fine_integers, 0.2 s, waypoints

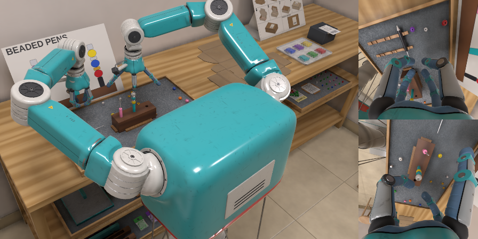R 462 -26 190, 0 0 -100, 85 -53 0, 24, tips 0 -18 111, 91 0 113, 0 19 112, -89 0 114. L 546 148 146, 1 -2 -100, 89 45 0, 24, tips 0 19 123, 18 0 123, 0 -18 123, -18 0 123. Base. Camera -418 564 930, 56 -52 -65, -65 -76 6
46188,-2638,19014,27479,15205,-11,2364,0,-1829,11074,9074,0,11290,0,1875,11162,-8921,0,11448,54565,14826,14609,16331,26552,-196,2352,0,1856,12302,1817,0,12300,0,-1837,12278,-1815,0,12307,0,0,0

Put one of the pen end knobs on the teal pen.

44844,-6301,19719,26342,17107,-42,2396,0,-1815,11084,9514,0,10917,0,1864,11168,-9410,0,11020,55933,10340,13097,16104,26150,-100,2357,0,1852,12306,1862,0,12264,0,-1850,12275,-1851,0,12261,-22,2,-2
